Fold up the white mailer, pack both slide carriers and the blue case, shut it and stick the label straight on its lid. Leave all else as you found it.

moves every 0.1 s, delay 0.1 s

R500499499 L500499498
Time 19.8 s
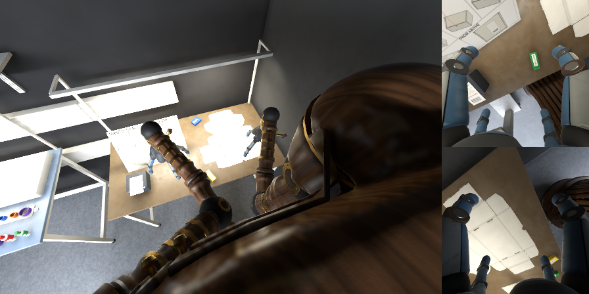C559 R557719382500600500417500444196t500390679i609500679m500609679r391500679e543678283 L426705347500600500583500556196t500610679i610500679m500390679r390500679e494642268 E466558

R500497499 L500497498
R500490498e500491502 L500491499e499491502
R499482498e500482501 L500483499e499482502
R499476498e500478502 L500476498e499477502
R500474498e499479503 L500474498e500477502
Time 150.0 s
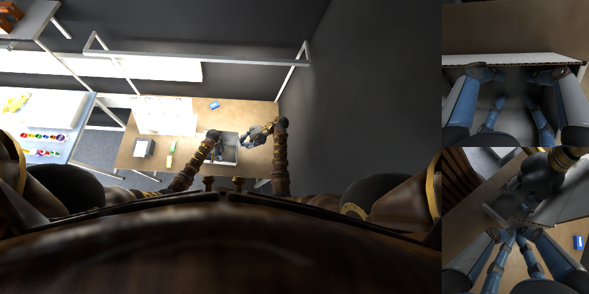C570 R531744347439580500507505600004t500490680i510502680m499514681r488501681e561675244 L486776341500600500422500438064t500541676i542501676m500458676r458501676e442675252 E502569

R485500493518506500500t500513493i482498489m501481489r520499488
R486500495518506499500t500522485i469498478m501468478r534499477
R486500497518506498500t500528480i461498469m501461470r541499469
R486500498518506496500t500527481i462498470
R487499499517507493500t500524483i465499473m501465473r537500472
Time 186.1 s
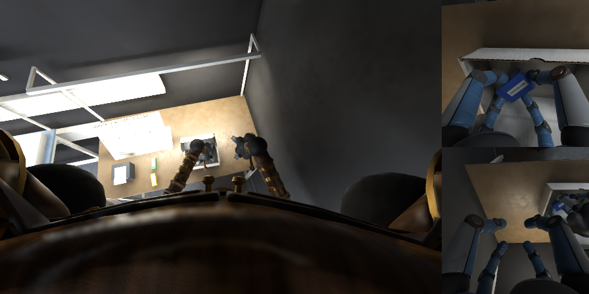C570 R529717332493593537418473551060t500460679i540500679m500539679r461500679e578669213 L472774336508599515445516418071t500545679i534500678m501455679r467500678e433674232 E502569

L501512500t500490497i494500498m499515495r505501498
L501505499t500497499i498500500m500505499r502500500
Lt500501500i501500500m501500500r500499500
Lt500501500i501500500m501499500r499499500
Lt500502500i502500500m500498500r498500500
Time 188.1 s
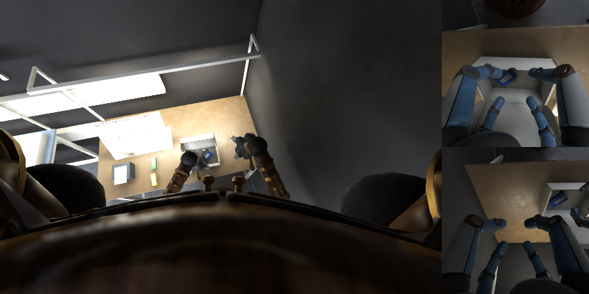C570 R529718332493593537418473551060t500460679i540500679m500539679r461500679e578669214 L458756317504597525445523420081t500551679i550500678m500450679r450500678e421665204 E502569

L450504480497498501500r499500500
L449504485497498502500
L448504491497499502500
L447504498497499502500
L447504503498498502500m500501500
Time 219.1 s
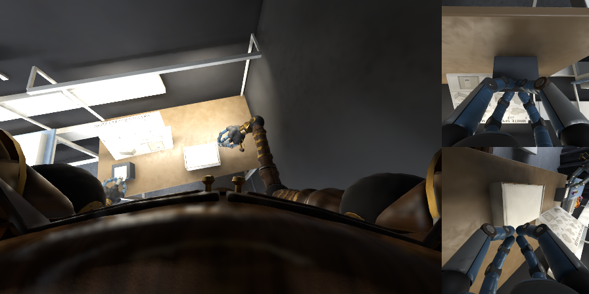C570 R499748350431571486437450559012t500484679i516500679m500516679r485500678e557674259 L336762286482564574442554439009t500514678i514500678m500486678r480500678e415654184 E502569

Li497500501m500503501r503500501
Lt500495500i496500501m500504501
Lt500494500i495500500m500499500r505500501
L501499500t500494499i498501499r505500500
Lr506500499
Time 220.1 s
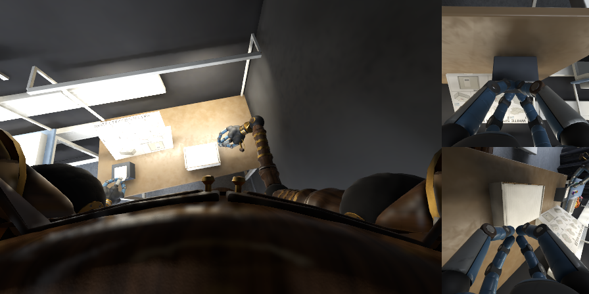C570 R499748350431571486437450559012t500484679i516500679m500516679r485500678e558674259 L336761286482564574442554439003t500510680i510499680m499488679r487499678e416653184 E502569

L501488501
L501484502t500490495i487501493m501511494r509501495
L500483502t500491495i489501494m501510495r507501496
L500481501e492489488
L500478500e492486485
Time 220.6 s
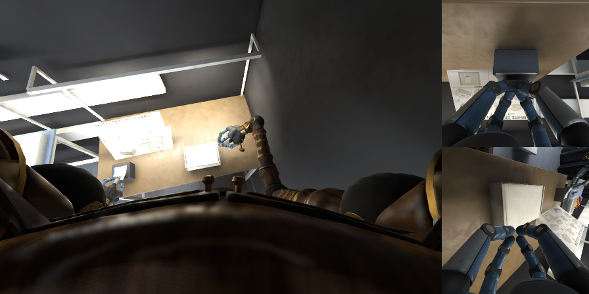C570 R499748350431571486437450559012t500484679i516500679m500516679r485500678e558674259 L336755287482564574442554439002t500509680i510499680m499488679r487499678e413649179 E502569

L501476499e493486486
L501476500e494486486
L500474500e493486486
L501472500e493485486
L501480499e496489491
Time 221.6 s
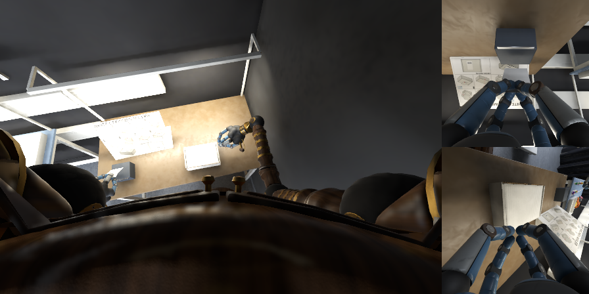C570 R499748350431571486437450559012t500484679i516500679m500516679r485500678e558674259 L335738288482564574442554439002t500509680i510499680m499488679r487499678e408639170 E502569

Le506505503
Le515511505
Le519515508
Lr506502497e519515509
Le519514510
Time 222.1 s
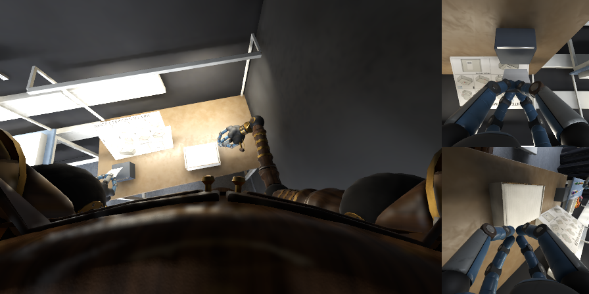C570 R499748350431571486437450559012t500484679i516500679m500516679r485500678e558674259 L335738288482564574442554439002t500509680i510499680m499488679r487499678e416644173 E502569

Le518514511
Le518514512
Lm501511494e518514513
Le517514514
Le517514515
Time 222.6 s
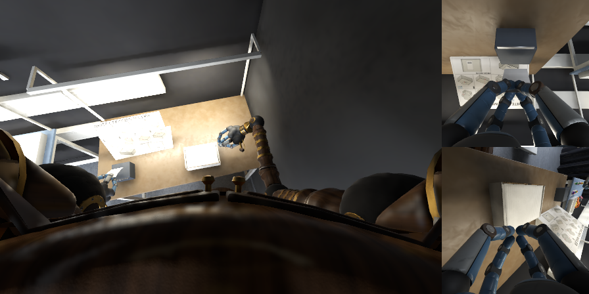C570 R498748350431571486437450559012t500484679i516500679m500516679r485500678e557674259 L335738288482564575442554439002t500509680i510499680m499488679r487500678e426652179 E502569

Le516513515
Le515512516
Le515512517
Le514512517
Le513512517
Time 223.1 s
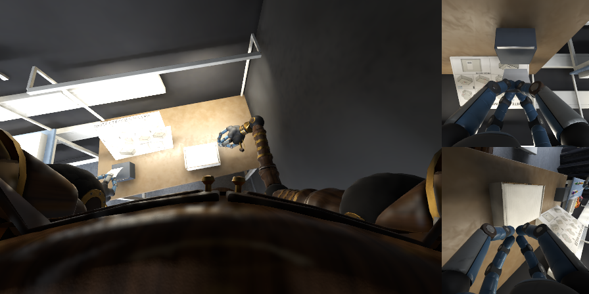C570 R498748350431571486437450559012t500484679i516500679m500516679r485500678e557674259 L335738288482564575442554439002t500509680i510499680m499488679r487500678e434659188 E502569

Le513511518
Le512510519
Le511510519
Le511509519
Le510509520
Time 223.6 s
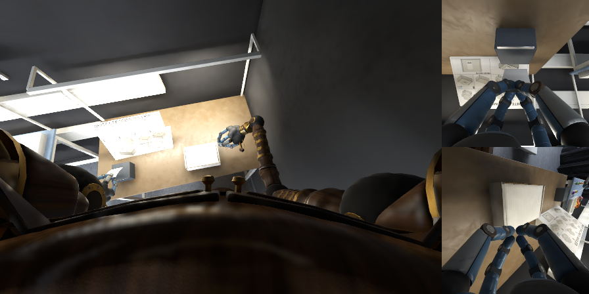C570 R498748350431571486437450559012t500484679i516500679m500516679r485500678e557674259 L335738288482564575442554439002t500509680i510499680m499488679r487500678e441664198 E502569

Le509508520
Le508508519
Le507507519
Le506507519
Lr505502497e505506519
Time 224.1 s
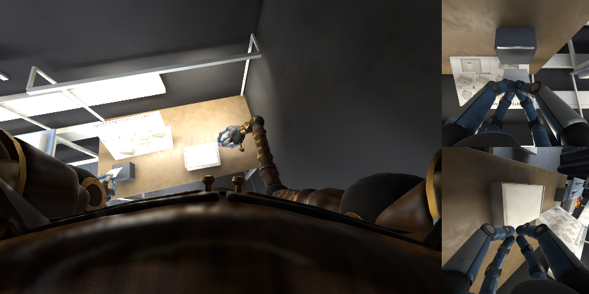C570 R498748350431571486437450559012t500484679i516500679m500516679r485500678e557674259 L335738288482564575442554439002t500509680i510499680m499488679r487500678e446668209 E502569

Le505506518
Le504505517
Le504505517
Le503504517
Le502504516
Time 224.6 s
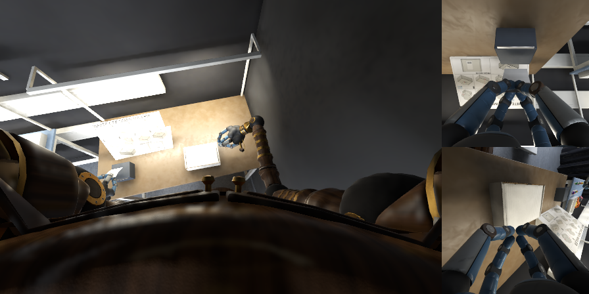C570 R498748349431571486437450559012t500484679i516500679m500516679r485500678e557674258 L335738287482564574442554439002t500509680i510499680m499488679r487500678e448671218 E502569

Le502503515
Le502503514
Le501503514
Le501503513
Lm501512493e501502512
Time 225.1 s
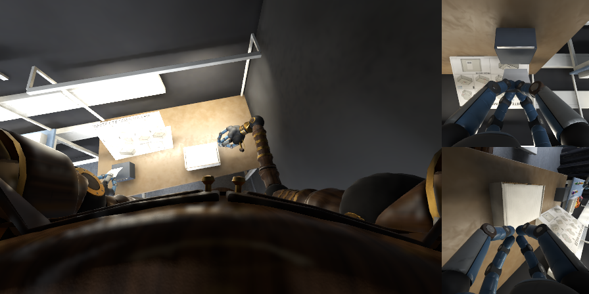C570 R498748349431571486437450559012t500484679i516500679m500516679r485500678e557674258 L335738288482564574442554439002t500509680i510499680m499488679r487500678e450672225 E502569

Le500502512
Le500502511
Le500501511
hold
L516499504e514498498
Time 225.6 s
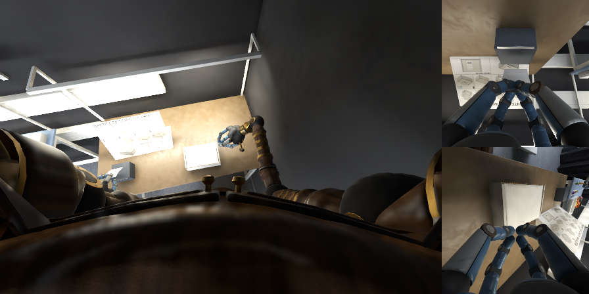C570 R498748349431571486437450559012t500484679i516500679m500516679r485500678e557674258 L335738288482564575442554439002t500509680i510499680m499488679r487500678e450673230 E502569

L538499510500501500500e533495489
L551499513i488501493m501513493r506502497e544492491
L554498514t500490494i487501492m501514492r507502496e546489496
L553498514t500489494i486501492m501515492r508502496e546488501
L552499515m501514492e544486501
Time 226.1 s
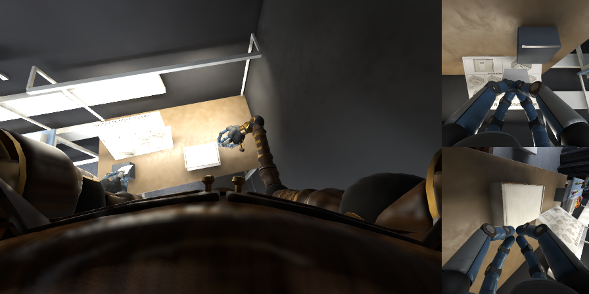C570 R498748349431571486437450559012t500484679i516500679m500516679r485500678e557674259 L357738294482565574442554439002t500509680i510499680m499488679r487500678e472668228 E502569

L551500515501501500500t500490495i488501493m501513493r506502497e542485499
L552500515t500491495i489501494m501511493r505502497e541483501
L552499514e540481500
L551498514501501500500e539479501
L552499514m501511494e538478503
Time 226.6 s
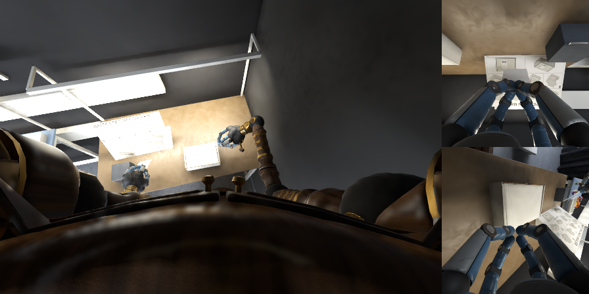C570 R498748349431571486437450559012t500484679i516500679m500516679r485500678e557674258 L385738303483564574441554440001t500509680i510499680m499488679r487500678e495658228 E502569

L552500515e536477501
L551499515e533476498
L551499514e531475497
L551499514500501500500e529474497
L551500514e529473503
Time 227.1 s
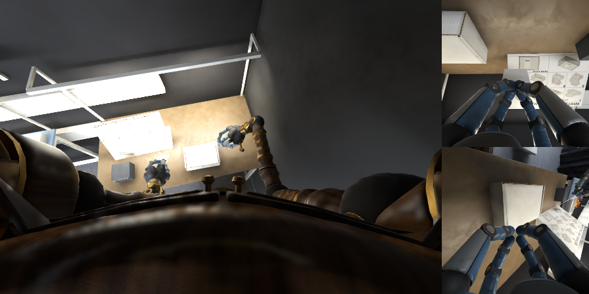C570 R498748349431571486437450559012t500484679i516500679m500516679r485500678e557674258 L413737312483564575441554440002t500509680i510499680m499488679r487500678e514644228 E502569

L551500514e529472509
L551500515e527473506
L551499515501501499500e523474501
R499499499 L551499514e518476493
L550499514e514477488
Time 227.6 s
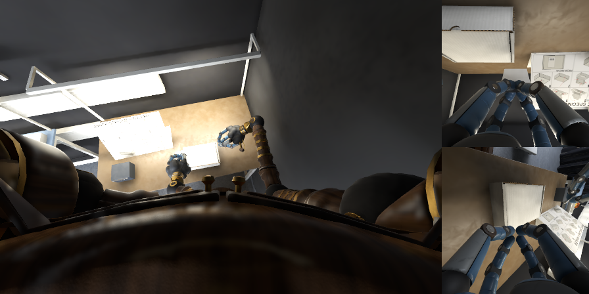C570 R498748349431571486437450559012t500484679i516500679m500516679r485500678e556674258 L441737321484564575440554441002t500509680i510499680m499488679r487500678e527629229 E502569

L550499514500501500500e514478491
L551499514e513479495
L550500514e512481496
L535500509e507487498
L513499503
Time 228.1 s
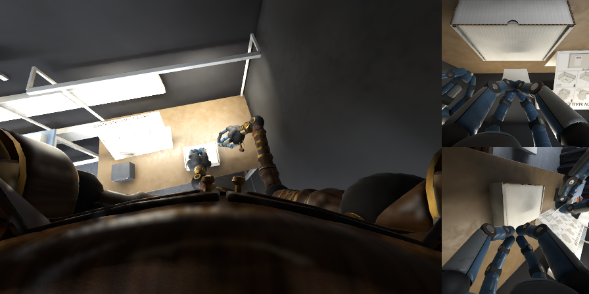C570 R498748349431571486437450559012t500484679i516500679m500516679r485500678e556674258 L468737330485564575440554441002t500509680i510499680m499488679r487500678e533619226 E502569

L501499500
hold
hold
hold
hold
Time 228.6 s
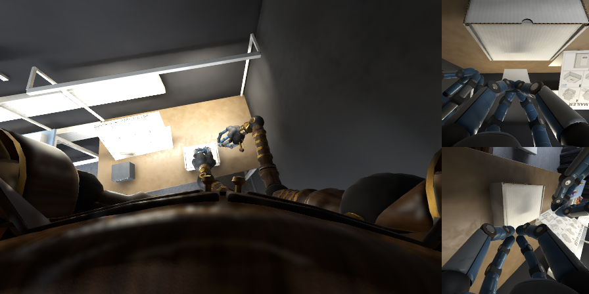C570 R498748349431571486437450559012t500484679i516500679m500516679r485500678e556674258 L470737330485564575440554441002t500509680i510499680m499488679r487500678e534619226 E502569

L497500499
hold
hold
hold
L497514504
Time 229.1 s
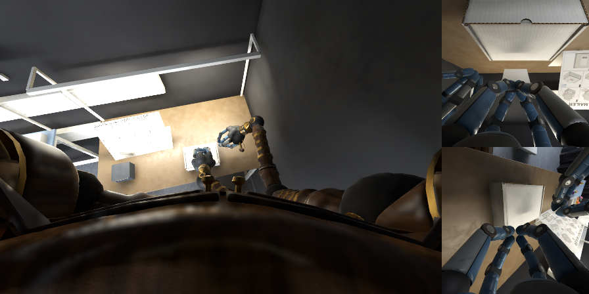C570 R498748349431571486437450559012t500484679i516500679m500516679r485500678e556674258 L469737330485564575440554442002t500509680i510499680m499488679r487500678e533619226 E502569

L496527509500499500500e487523507
L496526507e488521506
L498518500i488501493m501513493r506502497e492513503
L500515493499500500500t500490494i487501492m501514492r507502496e498505506
R496500498 L501514488498500500500t500491495i489501494m501512493r505502497e500502506
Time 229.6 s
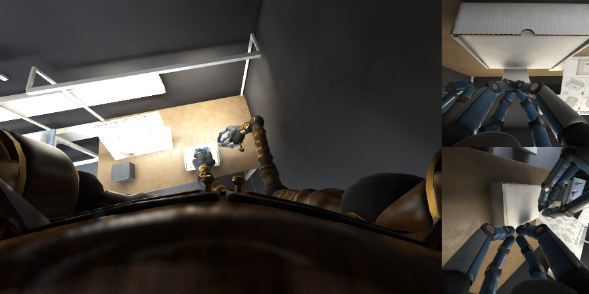C570 R498748349431571486437450559012t500484679i516500679m500516679r485500678e557674258 L468748332484564575440554441001t500509680i510499680m499488679r487500678e528628227 E502569

R481503495 L502514487498500499500
R464507493 L502515488497500499500
R457510492 L500514490496500499500
R459510492 L500513492496500499500e499503505
R466512493 L500512494497500499500e498503503
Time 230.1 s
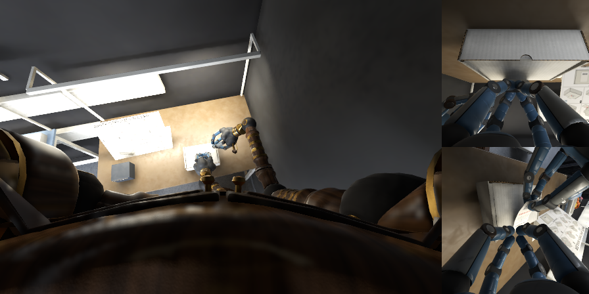C570 R483751347431571486436450559012t500484679i516500679m500516679r485500678e554674259 L469756327485568571441552438001t500509680i510499680m499489679r487500678e527629228 E502569

R473514494501500501500 L500510495497500499500e498503505
R476515494 Le500501505
R478515495 L500501498
R485514497 L500500499
R492513497 Lm501511494
